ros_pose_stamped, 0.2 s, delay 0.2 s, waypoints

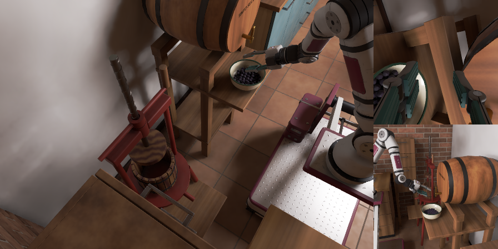R 109 -507 953, 9 -83 -55, -25 -55 79, 46. Camera 933 -220 1785, -42 -34 -84, -56 83 -6
pose: {position: {x: 0.1088, y: -0.5069, z: 0.9527}, orientation: {x: 0.876, y: -0.091, z: 0.098, w: 0.464}}
gripper: {position: 0.0455}

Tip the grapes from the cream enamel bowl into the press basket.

pose: {position: {x: 0.0626, y: -0.4893, z: 0.9236}, orientation: {x: 0.924, y: -0.058, z: 0.164, w: 0.340}}
gripper: {position: 0.0414}
